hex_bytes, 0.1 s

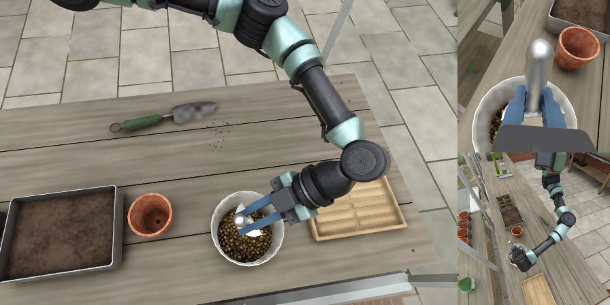R 36 510 101, -69 69 -22, -37 -7 93, 17. Camera 693, 2 90 44, 100 -2 0

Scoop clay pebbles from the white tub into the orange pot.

8407EF84C7C17257F0FFF
